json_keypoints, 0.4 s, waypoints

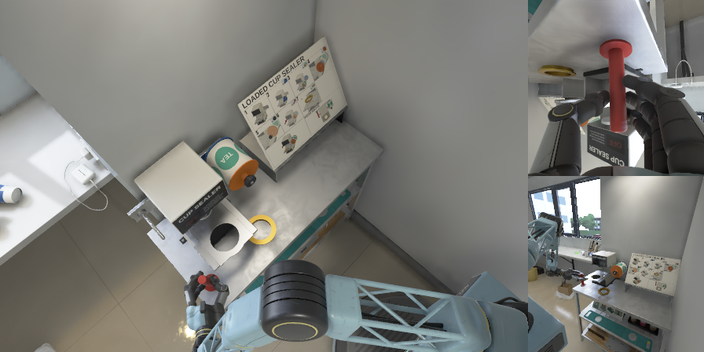R 690 452 101, 76 -44 -47, 53 85 6, 21, tips 0 -21 174, 30 18 177, 0 23 178, -30 15 176. Base. Camera 358 380 1281, 38 -24 -89, -65 -76 -7
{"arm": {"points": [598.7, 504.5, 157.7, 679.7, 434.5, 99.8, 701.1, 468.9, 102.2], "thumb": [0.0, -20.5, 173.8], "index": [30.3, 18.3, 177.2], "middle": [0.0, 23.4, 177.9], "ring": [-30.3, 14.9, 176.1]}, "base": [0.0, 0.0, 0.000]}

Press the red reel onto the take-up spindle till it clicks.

{"arm": {"points": [597.5, 517.1, 184.6, 679.1, 450.4, 125.7, 695.3, 469.2, 132.5], "thumb": [0.0, 7.4, 160.8], "index": [30.3, 1.4, 170.2], "middle": [0.0, 0.4, 169.9], "ring": [-30.3, 4.7, 171.9]}}
